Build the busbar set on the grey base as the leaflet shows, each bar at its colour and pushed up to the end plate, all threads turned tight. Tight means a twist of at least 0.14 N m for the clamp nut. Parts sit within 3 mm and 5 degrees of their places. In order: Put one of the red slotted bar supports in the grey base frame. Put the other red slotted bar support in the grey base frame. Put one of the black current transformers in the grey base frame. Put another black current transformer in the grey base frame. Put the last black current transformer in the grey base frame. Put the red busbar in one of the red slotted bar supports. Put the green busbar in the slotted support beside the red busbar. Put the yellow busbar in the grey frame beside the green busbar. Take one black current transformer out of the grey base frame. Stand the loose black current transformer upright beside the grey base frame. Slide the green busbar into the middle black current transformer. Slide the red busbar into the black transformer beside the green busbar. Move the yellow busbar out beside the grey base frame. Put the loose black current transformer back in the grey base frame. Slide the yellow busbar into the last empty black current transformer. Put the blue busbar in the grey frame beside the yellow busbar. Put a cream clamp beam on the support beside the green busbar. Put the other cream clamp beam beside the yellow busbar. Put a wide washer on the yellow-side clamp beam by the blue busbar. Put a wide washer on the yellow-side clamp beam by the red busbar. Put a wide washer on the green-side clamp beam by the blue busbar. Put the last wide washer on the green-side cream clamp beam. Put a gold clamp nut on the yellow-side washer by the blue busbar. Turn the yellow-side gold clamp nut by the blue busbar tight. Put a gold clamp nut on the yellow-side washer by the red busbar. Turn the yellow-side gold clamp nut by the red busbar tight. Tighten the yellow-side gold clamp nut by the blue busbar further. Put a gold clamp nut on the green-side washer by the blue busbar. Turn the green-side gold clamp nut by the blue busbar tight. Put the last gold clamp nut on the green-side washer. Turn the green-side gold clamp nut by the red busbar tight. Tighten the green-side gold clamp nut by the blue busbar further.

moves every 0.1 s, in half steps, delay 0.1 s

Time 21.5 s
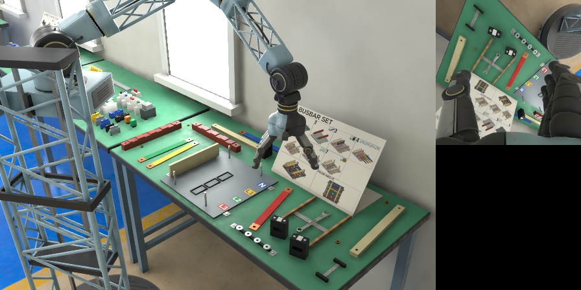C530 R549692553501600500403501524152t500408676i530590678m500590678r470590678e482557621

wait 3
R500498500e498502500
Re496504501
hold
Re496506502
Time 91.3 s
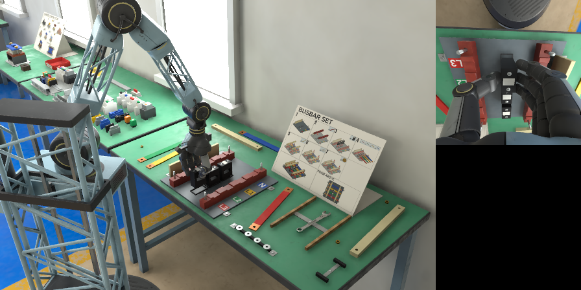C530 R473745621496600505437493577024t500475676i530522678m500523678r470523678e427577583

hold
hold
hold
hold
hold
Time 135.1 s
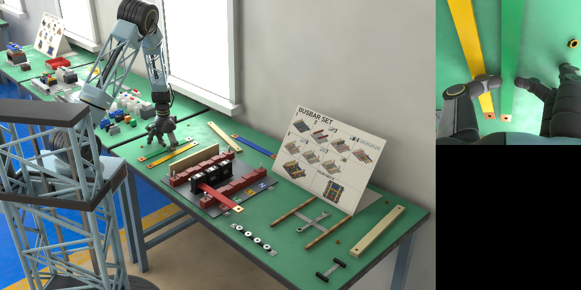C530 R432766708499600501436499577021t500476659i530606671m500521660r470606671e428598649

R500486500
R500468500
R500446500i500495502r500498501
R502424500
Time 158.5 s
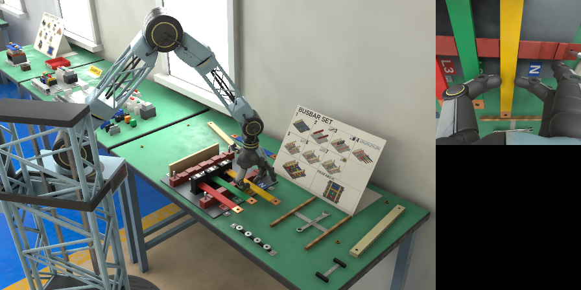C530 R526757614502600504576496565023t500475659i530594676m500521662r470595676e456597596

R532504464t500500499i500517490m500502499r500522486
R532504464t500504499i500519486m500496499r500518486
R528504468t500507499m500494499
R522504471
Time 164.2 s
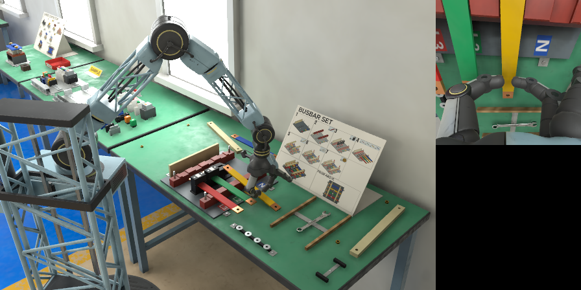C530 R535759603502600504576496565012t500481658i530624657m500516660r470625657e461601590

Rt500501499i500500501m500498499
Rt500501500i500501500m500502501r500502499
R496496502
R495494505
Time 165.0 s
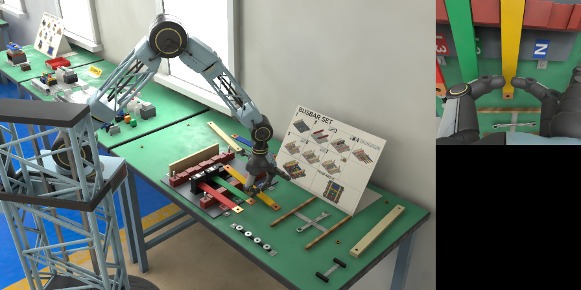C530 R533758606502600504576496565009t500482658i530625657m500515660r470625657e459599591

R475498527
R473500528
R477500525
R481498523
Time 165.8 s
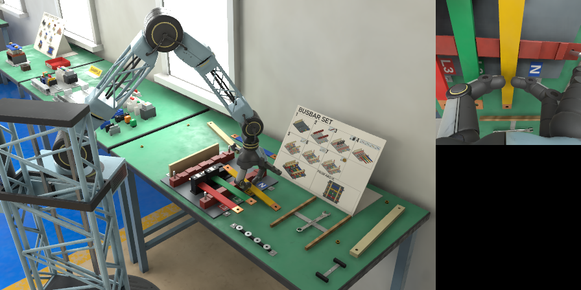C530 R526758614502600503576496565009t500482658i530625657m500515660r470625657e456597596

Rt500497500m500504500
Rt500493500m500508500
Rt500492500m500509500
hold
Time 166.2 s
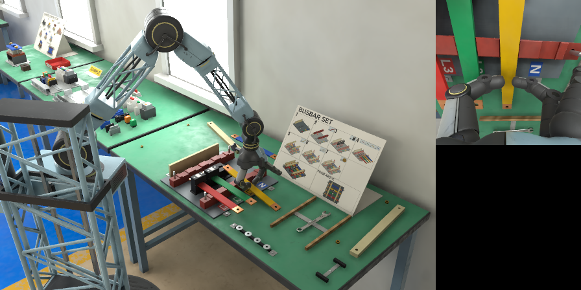C530 R526758614502600504576496565015t500480658i530625657m500518660r470625657e456597596

hold
hold
hold
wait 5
R500480500
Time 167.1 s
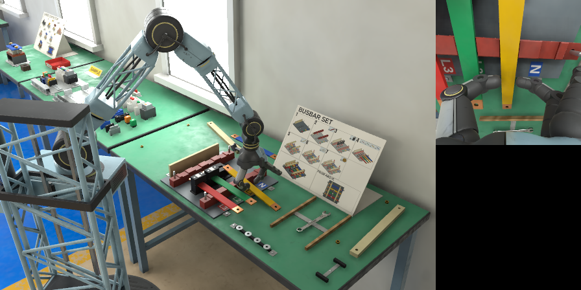C530 R526758614502600504576496565027t500474657i530625657m500524660r470625657e456597596

R500460500
R498452500
R500458500
R500474500
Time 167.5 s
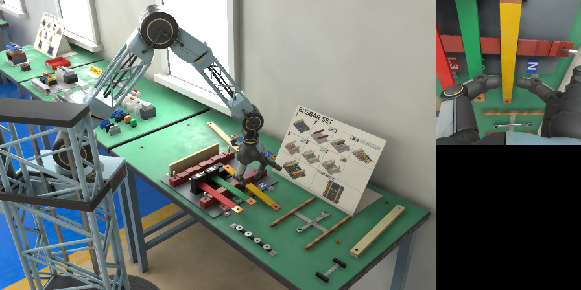C530 R525750614502600504576496565027t500474657i530625657m500524660r470625657e451592595

R500490500
hold
hold
hold
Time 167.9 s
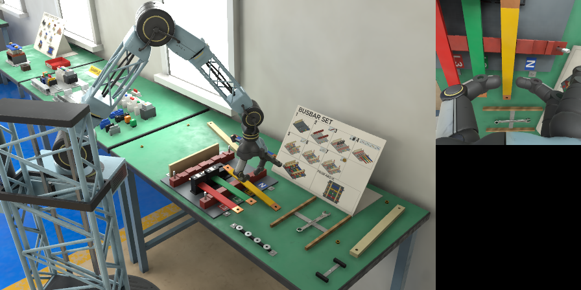C530 R526748614502600504576496565027t500474657i530625657m500524660r470625657e450592595

Rt500499501m500500501
Rt500492508m500507507
Rt500472519m500528518
Rt500452520m500550518
Rt500447511m500555509
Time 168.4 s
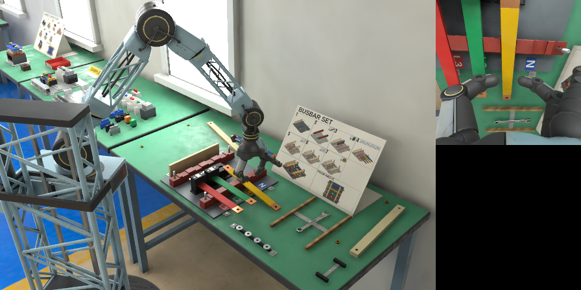C530 R526748614502600504576496565046t500465666i530625657m500534669r470625657e450592595

hold
Rt500481498m500518498
Rt500489497m500506499
hold
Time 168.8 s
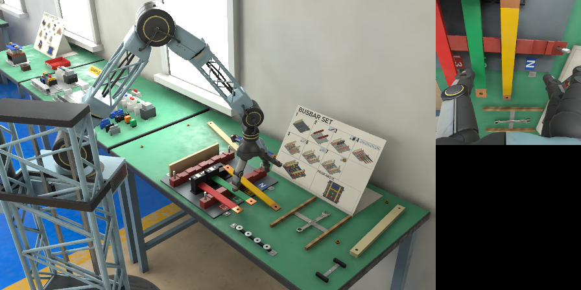C530 R526748614502600504576496565152t500413678i530625657m500590679r470625657e450592595

R498498502t500498499m500498500
R486488516498500502500t500504499m500495499
R472476532497500504500t500508499m500492499
R454470550495500505500t500509499m500491499
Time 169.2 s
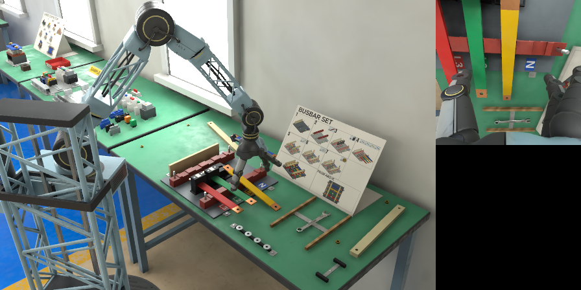C530 R525747615501600503576497565152t500411677i530625657m500587679r470625657e449591596

R440470562493498507500t500510500m500490500
R431476572491498507500t500509500m500490500
R429484578489500509500t500508500m500490500
R432492583488500514500t500506499m500489500
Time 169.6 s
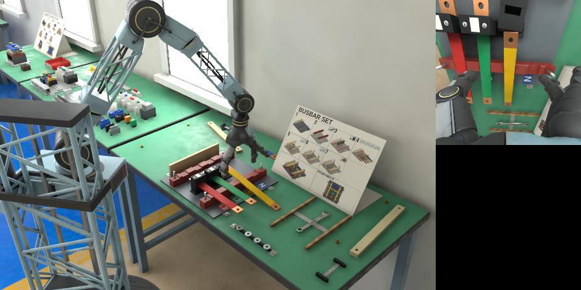C530 R511740630497600498575504566126t500424676i530625657m500573678r470625657e439586607

R437498587486498516500t500506499m500489500
R444504584488498514500t500506500m500489500
R453512573489500511500t500507500m500489500
R470524546t500508500m500489500e514520530
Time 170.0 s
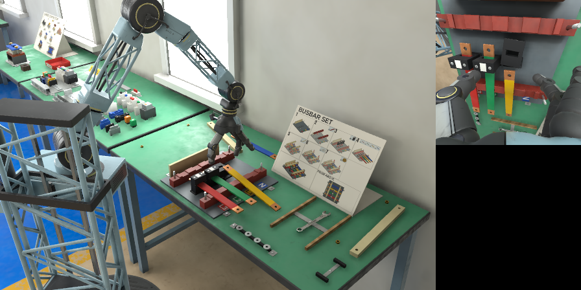C530 R499740646488599489574516565109t500430676i530625657m500562678r470625657e437588616

R487530522499500504500t500509500m500488500
R497520504t500509500m500488500
Rt500509500m500495500
R498500500t500509500m500495500
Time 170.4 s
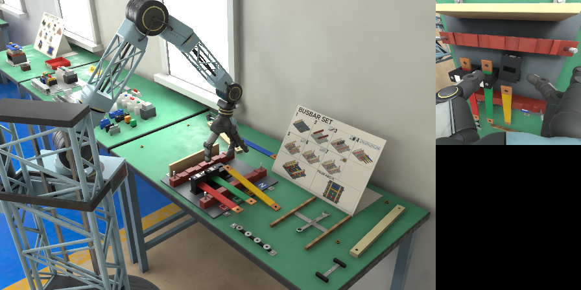C530 R495745653484598486574521564083t500440676i530625657m500546678r470625657e440591621

Rt500509500
Rt500509500
Rt500500499m500499500
Rt500506499i500497502m500489498r500498501
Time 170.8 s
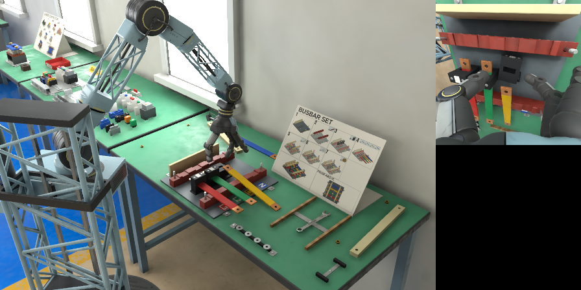C530 R495745653484598486574521564070t500449676i530625657m500543678r470625657e440591621

Rt500501500i500501500m500499500r500500499
R500502500t500505500i500501499m500502500r500501499
R500514500m500505501r500503497
R500526498t500503500r500503497
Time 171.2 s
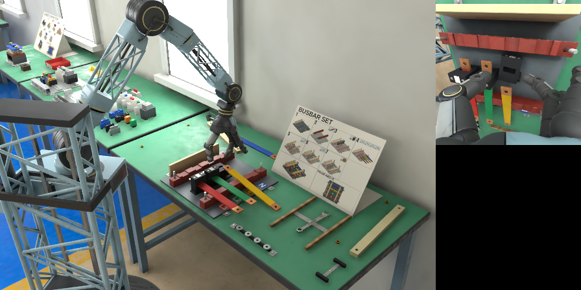C530 R495745653484598487574521564065t500451676i530624657m500540678r470620661e440591621

R500532498r500505496
R500530498500502498500r500505496
R500530498
R500532500
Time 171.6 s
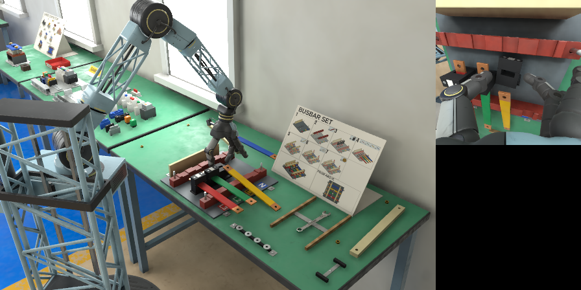C530 R495752652484598486574521564065t500454676i530624657m500542678r470623659e444595624

R502530500500502500500
R500526498
R500516498
hold
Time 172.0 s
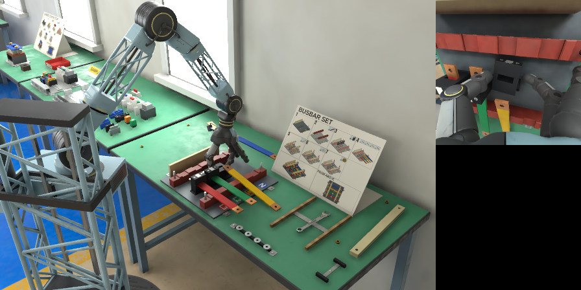C530 R495758652484598486575521563065t500454676i530624657m500542678r470625657e447598625

Rt500501500
Rt500500501m500498500
Rm500495500
hold
Rm500495500
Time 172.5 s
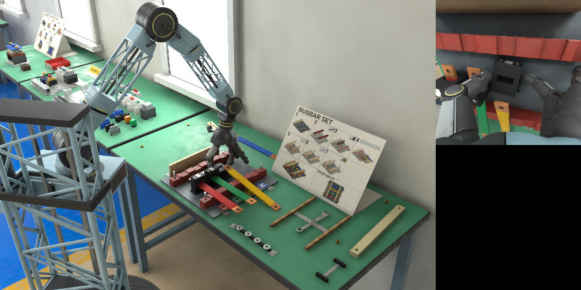C530 R495758652484598486575521563062t500454676i530624657m500539678r470625657e447598626

Rt500500499m500495500
Rm500495500
Rm500495500
Rm500495500
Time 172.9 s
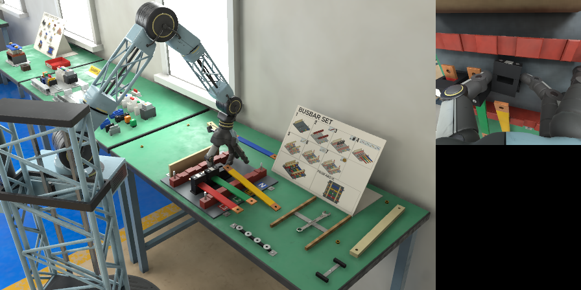C530 R495758652484598486575521563057t500453676i530624657m500534678r470625657e447598626

R500500500t500504500i500500501m500494499r500499500
Rt500515498i500495504m500480494r500496503
Rt500524495i500493506m500468488r500493506
Rt500527494i500492506m500464485r500492506
Rt500527494i500492506m500463485r500492506
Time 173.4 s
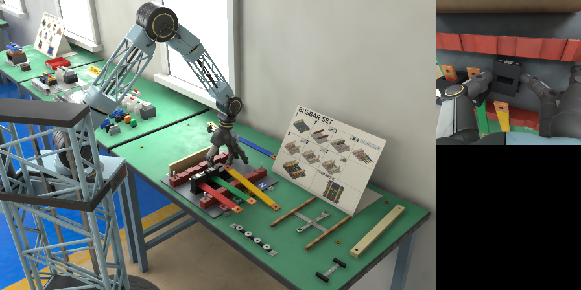C530 R495759652484598486575521563052t500456676i530621660m500531678r470621660e447598626

Ri500492506m500462485r500492506
Ri500492505r500492505
Ri500492505r500492505
Ri500492505r500492505
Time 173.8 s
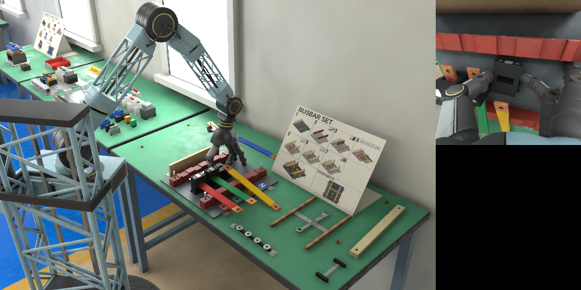C530 R495759652484598487575521563051t500457675i530610668m500531678r470609668e447598626

R500496500i500492505r500492505
R500478500i500492505r500492505
R500456500i500491504r500492504
R500438500
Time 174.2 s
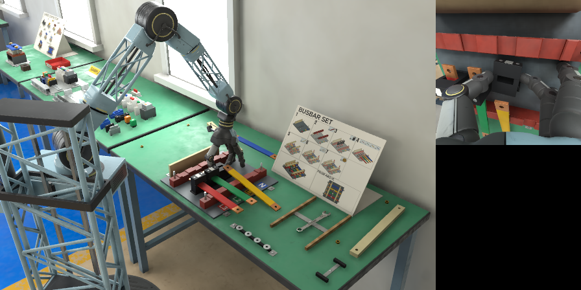C530 R495756652484598487575521563051t500457675i530600674m500532678r470600674e444595624

R498430502i500496502m500461484r500496502
R488434518504500503500
R473446538509500509500
R457464558507500509500
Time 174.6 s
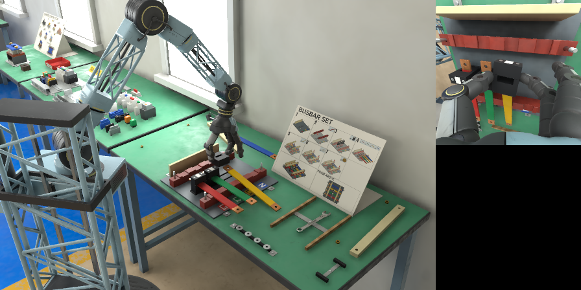C530 R493742654483598489575520564051t500457675i530595676m500532678r470596676e438589620

R447478573505500505500
R436492583
R434500581
R433510577
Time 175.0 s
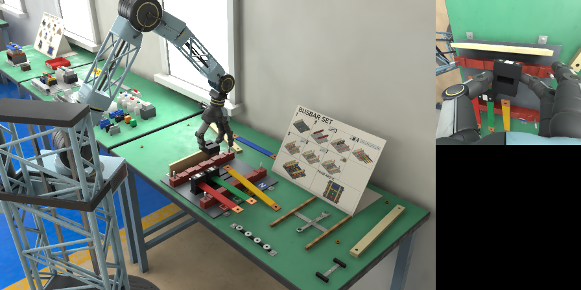C530 R481738671480598492574520564051t500457675i530595676m500532678r470595676e433588625

R433518573502500502500e490508532
R432532565505500505500e504514528
R437546555507500507500e514522526
R451560539509500507500
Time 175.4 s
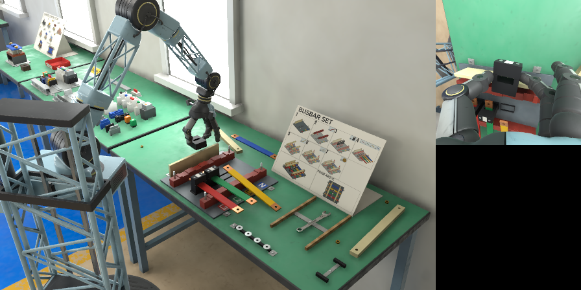C530 R468742684478597493573521565051t500457675i530595676m500532678r470595676e432590631

R467566522507500505500
R485558508
R496542502
R500520498
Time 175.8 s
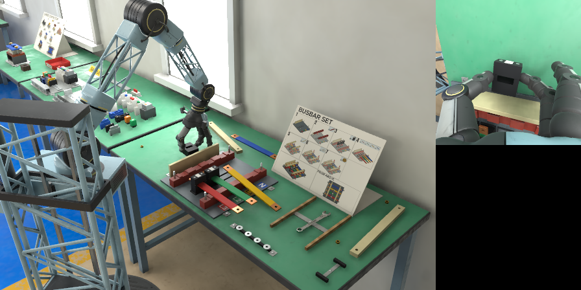C530 R461756690475597497573521565051t500457675i530595676m500532678r470595676e437596637

hold
hold
hold
R500504500
R500510500
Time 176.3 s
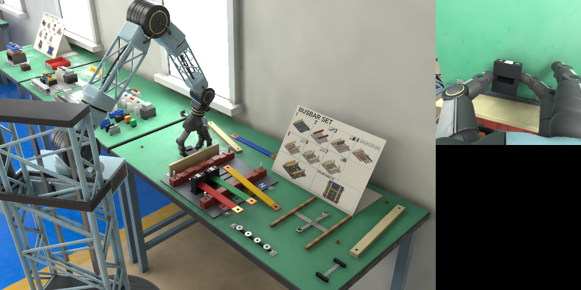C530 R461758690475597497573521566051t500457675i530595676m500532678r470595676e438598637

R500516500
R500518500
R500518500499500506500
hold
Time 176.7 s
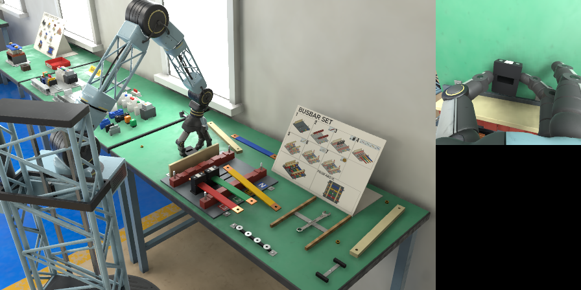C530 R461760690479598499574517566051t500457675i530595676m500532678r470594677e437597638

hold
hold
R500504500499500506500
R498496500502500500500
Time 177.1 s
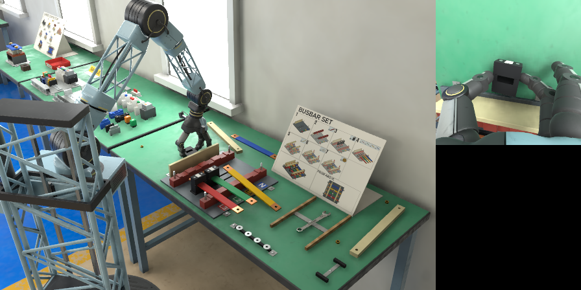C530 R461760690480598500574515566051t500457675i530595676m500532678r470594677e437597637

R493490507504500498500
R483490512504500498500
R480498519504500498500
R481502521503500496500
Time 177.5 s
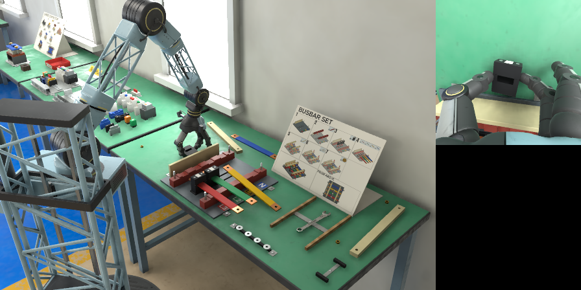C530 R459759692483598503574511566051t500457675i530595676m500532678r470595676e434595637

R482504520503500494500
R484506516503500496500
R489508509504500498500
R496508502502498498500
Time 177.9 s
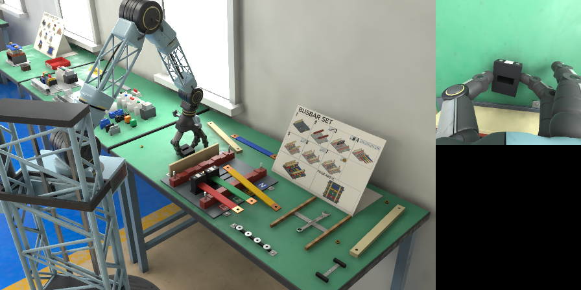C530 R455760696486599506575507566051t500457675i530595676m500532678r470595676e432595639

R498506500
hold
hold
hold
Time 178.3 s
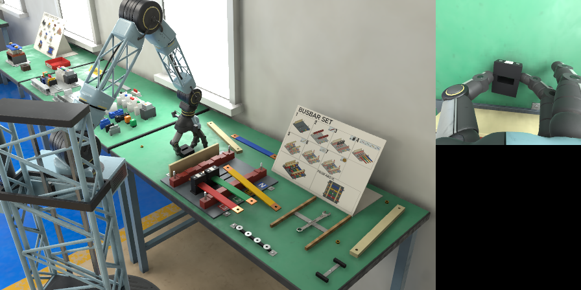C530 R455761697487599506574506567051t500458675i530595676m500532678r470595676e432595640

R495500505
R489496509
R486496514
R488498514
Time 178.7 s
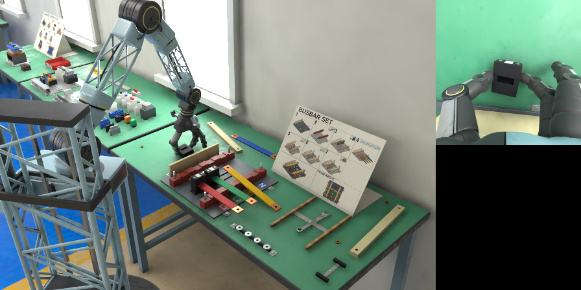C530 R453761698487599506574506567051t500458675i530595676m500532678r470595676e431595640

R490500513
R491504511t500519496m500470490
R493504507t500506499m500489498
Rt500499500m500500501
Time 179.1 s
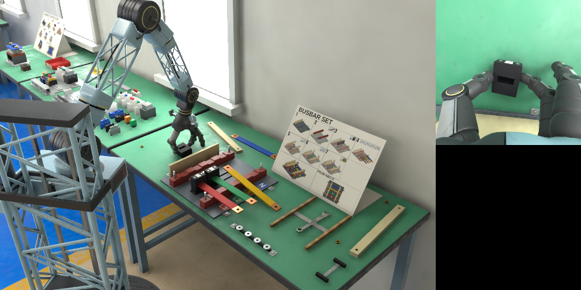C530 R452761701487599506574506567051t500458675i530595676m500532678r470595676e430595642

Rm500500499
Rt500499500m500500499
Rt500498500m500500499
Rt500496500m500502500
Rt500493500i500510495m500508499r500510495
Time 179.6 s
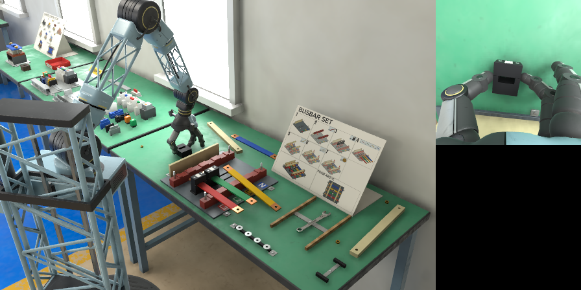C530 R451761701487599506574506567055t500456675i530595676m500535678r470595676e430595642

Rt500491500i500517491m500513499r500517491
Ri500520488m500511500r500521487
Rt500497500i500515489m500506500r500517488
Rt500500501i500512491r500510492
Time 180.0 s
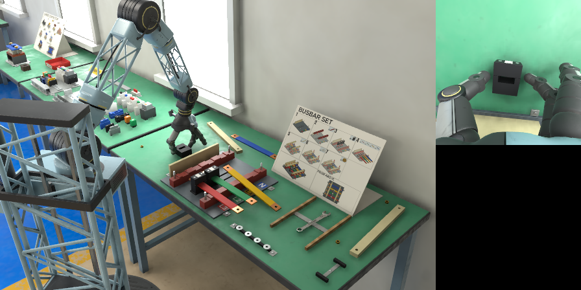C530 R451761701487599506574505567074t500448675i530611668m500546678r470612668e430595642

R500496500t500502501i500509493r500509493
R500478500i500506495
R498460500498502496500t500502500
R493456505491504489500r500502498e452474502
